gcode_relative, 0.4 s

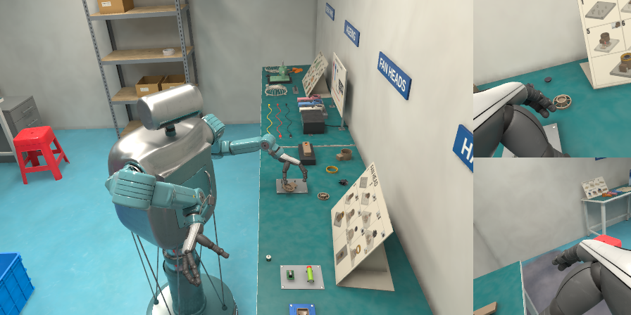R 441 -282 255, 81 -9 -58, -15 -99 -6, 96, tips 15 -12 123, 21 106 124, 4 106 125. L 354 471 81, 31 -35 -89, -75 -66 -1, 76, tips 15 -1 125, 24 -92 126, 6 -93 126. Base. Camera 952 -842 1045, -50 71 -50, 84 54 -7

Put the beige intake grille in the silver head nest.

T2 G91 G1 X0.9 Y5.0 Z-3.3 A2.4 B2.3 C-16.0 S70.0
T2 M100 (thumb) 0.0 -4.0 -0.2
T2 M100 (index) -0.1 2.0 0.0
T2 M100 (middle) -0.1 4.0 -0.3
